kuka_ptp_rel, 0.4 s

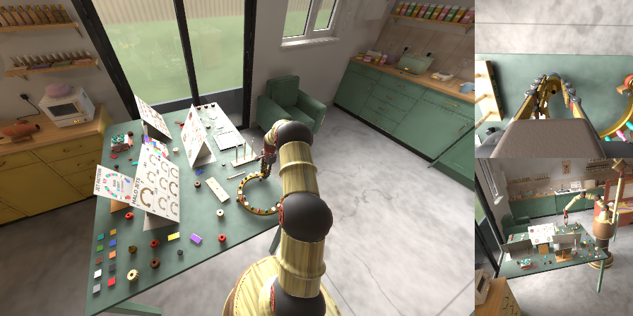R joints 27 38 29 69 -1 44 59, 640 -312 68, 0 -1 -100, -100 -7 0, 32. Torso joints 277. Base. Camera 54 153 951, 64 -28 -72, -41 -91 0

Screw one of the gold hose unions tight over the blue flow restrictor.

PTP_REL {A1 0.01, A2 -0.26, A3 0.11, A4 0.22, A5 0.00, A6 -0.21, A7 46.75}
GRIP(0.3)
